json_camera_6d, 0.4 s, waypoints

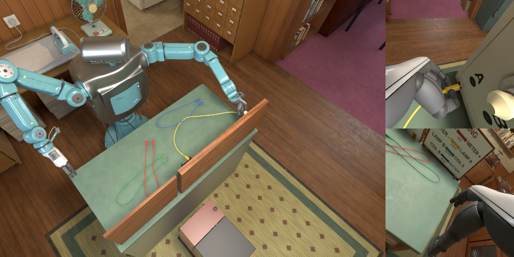R -624 188 1186, -4 51 86, 69 64 -35, 96, tips 15 -12 123, 21 106 124, 4 106 125. L 305 -66 1444, 14 97 19, -62 24 -75, 1, tips 18 -34 106, 18 -56 109, 6 -45 62. Base. Camera 1294, 4 -51 -86
{"right": {"position": [-0.624, 0.188, 1.186], "rotation": [0.726, -0.573, 0.381, 0.686, 0.638, -0.349], "gripper": 0.096, "thumb": [0.015, -0.012, 0.123], "index": [0.021, 0.106, 0.124], "middle": [0.004, 0.106, 0.125]}, "left": {"position": [0.305, -0.066, 1.444], "rotation": [0.772, 0.015, -0.636, -0.620, 0.236, -0.748], "gripper": 0.001, "thumb": [0.018, -0.034, 0.106], "index": [0.018, -0.056, 0.109], "middle": [0.006, -0.045, 0.062]}, "base": [0.000, 0.000, 0.000]}

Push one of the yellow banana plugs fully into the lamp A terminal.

{"right": {"position": [-0.623, 0.188, 1.187], "rotation": [0.726, -0.573, 0.379, 0.686, 0.639, -0.348], "gripper": 0.096, "thumb": [0.015, -0.012, 0.123], "index": [0.021, 0.106, 0.124], "middle": [0.004, 0.106, 0.125]}, "left": {"position": [0.321, -0.053, 1.439], "rotation": [0.772, 0.015, -0.636, -0.621, 0.236, -0.748], "gripper": 0.000, "thumb": [0.019, -0.038, 0.104], "index": [0.019, -0.050, 0.105], "middle": [0.006, -0.045, 0.062]}, "base": [0.000, 0.001, 0.000]}
